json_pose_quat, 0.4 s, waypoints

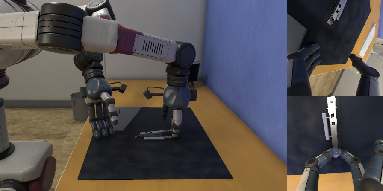R 742 -268 19, 0 0 -100, 0 100 0, 0, tips 0 -9 144, 23 99 132, 0 4 145, -23 99 132. L 549 -294 49, 31 -59 -74, 34 -66 67, 80, tips 0 49 145, 23 -49 147, 0 -49 147, -23 -49 147. Camera 621 -1030 354, 3 96 -28, 100 -3 1
{"right": {"position": [0.742, -0.268, 0.019], "rotation": [0.001, 0.000, 1.000, 0.000], "gripper": 0.000, "thumb": [0.000, -0.009, 0.144], "index": [0.023, 0.099, 0.132], "middle": [0.000, 0.004, 0.145], "ring": [-0.023, 0.099, 0.132]}, "left": {"position": [0.549, -0.294, 0.049], "rotation": [0.347, 0.907, 0.222, 0.088], "gripper": 0.080, "thumb": [0.000, 0.049, 0.145], "index": [0.023, -0.049, 0.147], "middle": [0.000, -0.049, 0.147], "ring": [-0.023, -0.049, 0.147]}}

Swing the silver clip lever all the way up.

{"right": {"position": [0.733, -0.268, 0.057], "gripper": 0.003, "thumb": [0.000, -0.011, 0.145], "index": [0.023, 0.102, 0.129], "middle": [0.000, 0.009, 0.147], "ring": [-0.023, 0.102, 0.129]}, "left": {"position": [0.548, -0.293, 0.043], "gripper": 0.088, "index": [0.023, -0.054, 0.146], "middle": [0.000, -0.056, 0.146], "ring": [-0.023, -0.057, 0.146]}}
